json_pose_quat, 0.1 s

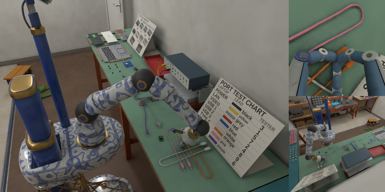R 513 -151 805, 4 54 -84, 89 37 28, 2, tips 0 -9 133, 7 4 132, -8 5 133. Base. Camera 26 -916 1722, 27 77 -57, 94 -35 -3
{"arm": {"position": [0.513, -0.151, 0.805], "rotation": [0.131, -0.503, -0.817, -0.250], "gripper": 0.002, "thumb": [0.000, -0.009, 0.133], "index": [0.007, 0.004, 0.132], "middle": [-0.008, 0.005, 0.133]}, "base": [0.000, 0.000, 0.000]}

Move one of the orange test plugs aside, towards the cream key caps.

{"arm": {"position": [0.513, -0.150, 0.804], "rotation": [0.131, -0.502, -0.817, -0.251], "gripper": 0.011, "thumb": [0.000, 0.011, 0.116], "index": [-0.016, -0.009, 0.108], "middle": [0.017, -0.010, 0.107]}}
